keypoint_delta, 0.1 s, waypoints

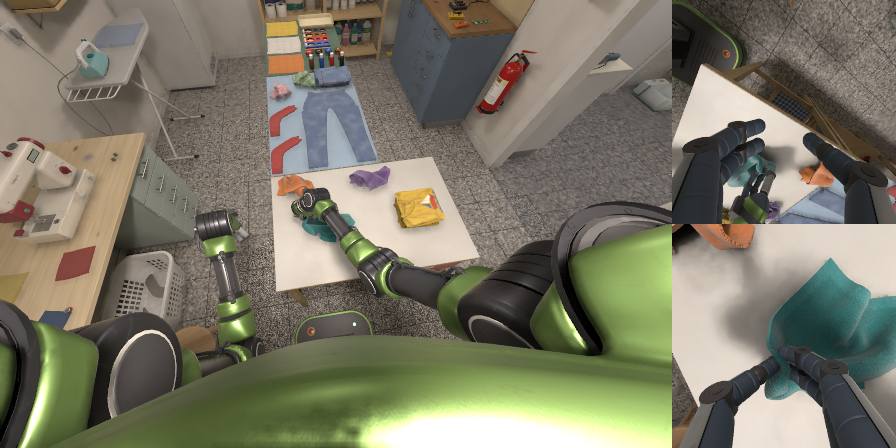R -124 881 477, 6 98 18, 100 -4 -7, 0, tips 0 -11 144, 12 2 147, -12 4 146. L -340 739 348, 9 99 14, -64 -5 77, 41, tips 0 29 145, 12 -28 146, -12 -28 147. Base. Head -9 63. Camera 1772, 0 89 45, 100 0 0

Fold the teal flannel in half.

R468517499507502495507500495t500524487i500478488m500480489 L501500500496499503502500497t500500500i500500501m500500500 B500501500 E498500
